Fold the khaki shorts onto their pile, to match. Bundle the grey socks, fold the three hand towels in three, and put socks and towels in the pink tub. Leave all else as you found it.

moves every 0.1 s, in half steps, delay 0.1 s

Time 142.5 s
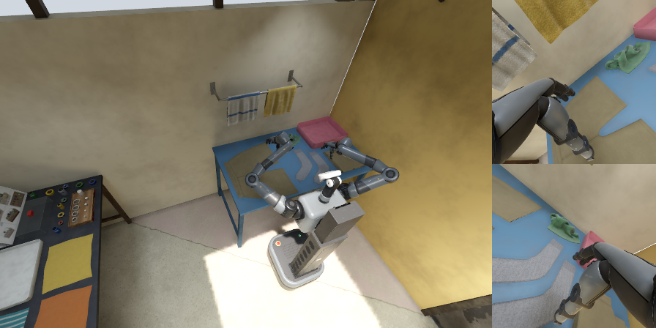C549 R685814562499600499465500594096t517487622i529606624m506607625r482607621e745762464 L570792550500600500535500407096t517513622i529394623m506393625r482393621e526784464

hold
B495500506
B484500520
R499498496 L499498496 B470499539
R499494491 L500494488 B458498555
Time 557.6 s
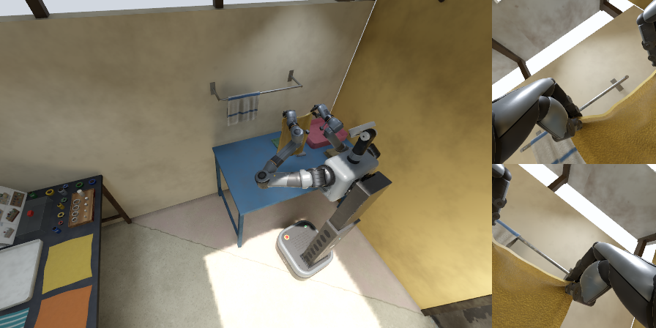C549 R630721575460553575475415547000t516530622i523543622m506541621r487547621e710788536 L584722557482553583512585448000t516469622i523457622m506457622r487453621e540755444

hold
hold
hold
hold
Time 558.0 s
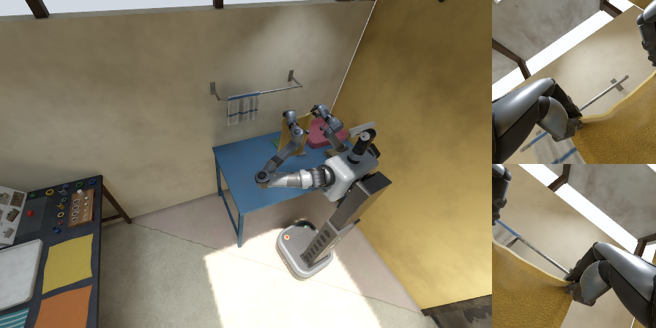C549 R630721575460553575475415547000t516530622i523543622m506541621r487547621e710788536 L584722557482553583512585448000t516469622i523457622m506457622r487453621e540755444

hold
hold
hold
hold
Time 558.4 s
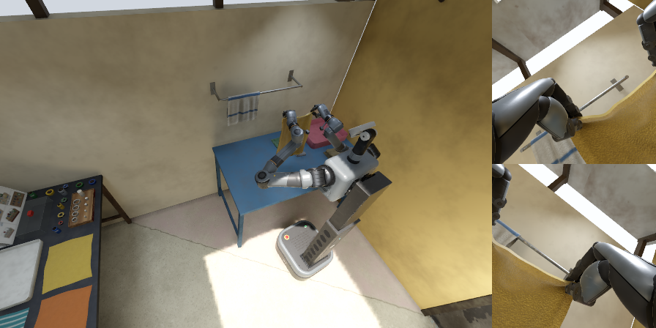C549 R630721575460553575475415547000t516530622i523543622m506541621r487547621e710788536 L584722557482553583512585448000t516469622i523457622m506457622r487453621e540755444

hold
hold
hold
hold
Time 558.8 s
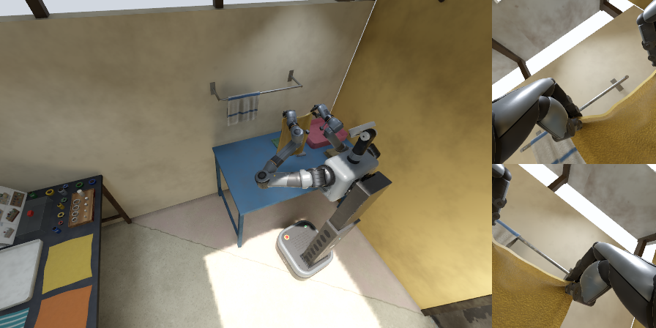C549 R630721575460553575475415547000t516530622i523543622m506541621r487547621e710788536 L584722557482553583512585448000t516469622i523457622m506457622r487453621e540755444

hold
hold
R493504507497500499500 L493504504497498499500
R485510514495498496500 L486510511494498499500
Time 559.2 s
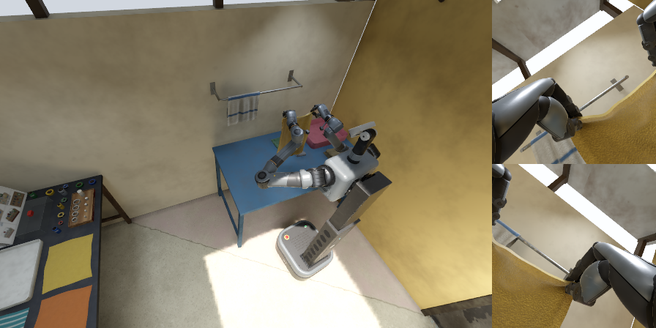C549 R630721575460553575475415547000t516530622i523543622m506541621r487547621e710788536 L584722557482553583512585448000t516469622i523457622m506457622r487453621e540755444

R475516524492498495500 L476516518492498498500
R466520529490498495500 L469520522488496496500
R463520531488496493500 L466520525488494496500
R466520532488496493500 L467520526488494496500
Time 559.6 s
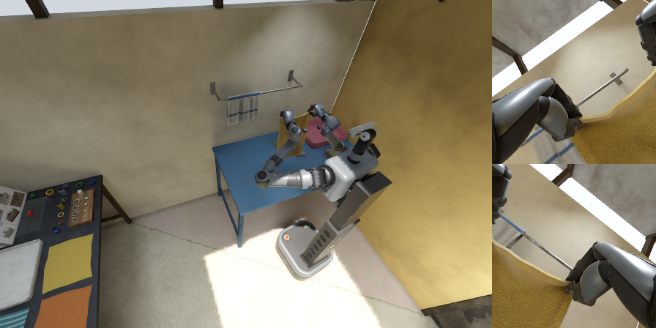C549 R625725579461558571472419551000t516530622i523543622m506541621r487547621e707787537 L579725561481558579514581443000t516469622i523457622m506457622r487453621e540754444

R467522531490498495500 L469520525488496496500
R466520532490498495500 L469520525488496496500
R465520530488496493500 L468520524489494498500e498488508
R465520530490496492500 L468520524489494498500e498488508
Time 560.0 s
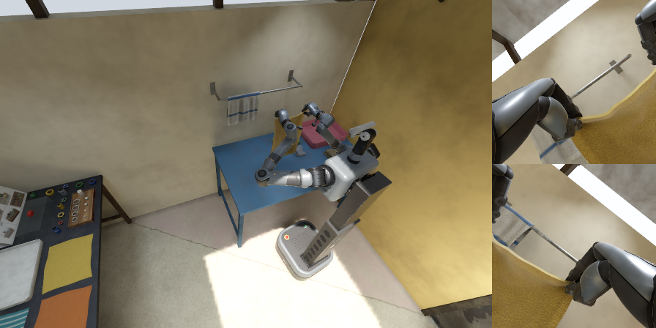C549 R617730586463566565467425557000t516530622i523543622m506541621r487547621e702785539 L572730566480566572519575437000t516469622i523457622m506457622r487453621e540753446

R466522532491496494500 L467522526488496496500e499492510
R466522532490496495500 L469520525488496496500e501490516
R466520532490498495500 L469520525488494496500
R465520530490498495500 L469520525488494496500
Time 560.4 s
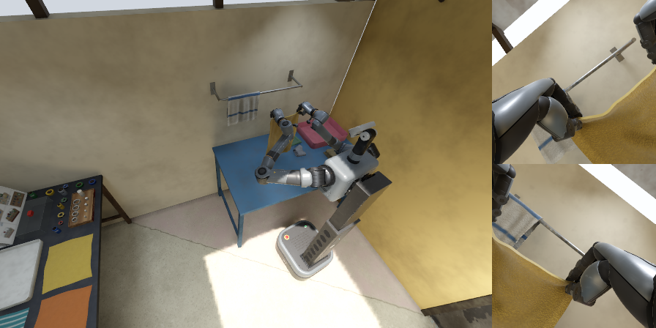C549 R609735593464573559461432562000t516530622i523543622m506541621r487547621e697782541 L564735572480573565523568431000t516469622i523457622m506457622r487453621e540750449

R465520530488496493500 L466522525488496496500
R466522532488496493500 L466520525489496498500
R465520530490496495500e482478512 L469520525489496498500
R465520530490498495500 L469522525488496496500
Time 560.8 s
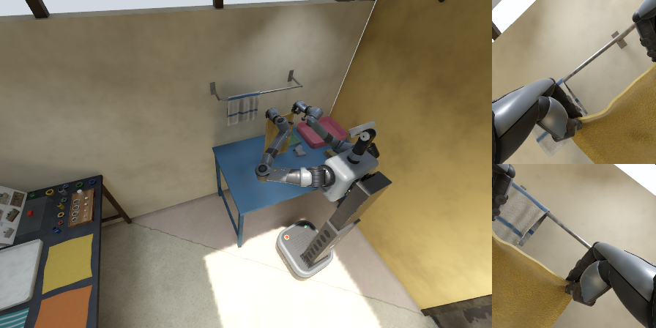C549 R601740599467579551456439566000t516530622i523543622m506541621r487547621e692779543 L557740577479579558528561426000t516469622i523457622m506457622r487453621e540749453

R466522532490498495500 L469520525488494496500
R467520531490496495500 L470520524488494496500
R473514525492496495500 L474516519491496497500
R482510516495498496500 L482512512494498499500
